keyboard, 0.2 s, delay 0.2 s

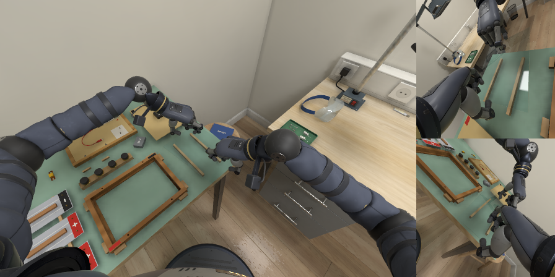R 45 490 277, -10 99 6, -85 -12 52, 26, tips 17 18 107, 16 76 108, 6 44 75, -10 40 66, -21 39 59. L -74 489 403, 11 99 0, -99 11 3, 26, tips 16 -18 107, 16 -75 107, 6 -43 74, -10 -40 66, -21 -39 60. Base. Camera 539, 0 79 62, 100 0 0

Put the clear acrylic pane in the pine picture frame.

R> d10 w1 q5 x15 thumb 0 1 -1 L> d2 f1 s9 q5 x4 thumb 0 -1 -1
